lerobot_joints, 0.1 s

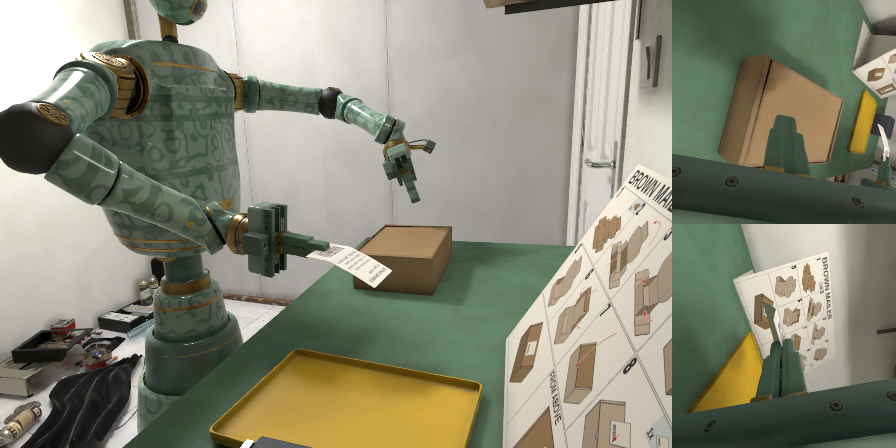R joints 63 67 -107 117 -15 -87 57, 500 -355 149, 98 -18 -11, 11 -1 99, 0. L joints 86 37 -101 84 108 -36 53, 593 99 145, 36 -59 -72, -5 -79 62, 0. Torso joints 386. Base. Camera 720 -1004 349, -28 93 -23, 96 27 -6
{"right_j1.pos": 63.4, "right_j2.pos": 66.5, "right_j3.pos": -107.4, "right_j4.pos": 117.2, "right_j5.pos": -14.8, "right_j6.pos": -87.5, "right_j7.pos": 57.2, "right_grip.pos": 0, "left_j1.pos": 86.2, "left_j2.pos": 37.1, "left_j3.pos": -101.0, "left_j4.pos": 83.8, "left_j5.pos": 107.5, "left_j6.pos": -35.5, "left_j7.pos": 53.0, "left_grip.pos": 0, "t1.pos": 386.4, "forward.pos": 0.0, "left.pos": 0.0, "turn_left.pos": 0.0}

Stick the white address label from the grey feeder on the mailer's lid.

{"right_j1.pos": 61.2, "right_j2.pos": 59.0, "right_j3.pos": -104.8, "right_j4.pos": 118.9, "right_j5.pos": -8.8, "right_j6.pos": -95.7, "right_j7.pos": 54.4, "right_grip.pos": 0, "left_j1.pos": 84.7, "left_j2.pos": 27.7, "left_j3.pos": -99.5, "left_j4.pos": 74.2, "left_j5.pos": 109.6, "left_j6.pos": -36.4, "left_j7.pos": 51.2, "left_grip.pos": 0, "t1.pos": 387.2, "forward.pos": -0.1, "left.pos": 0.1, "turn_left.pos": 0.0}
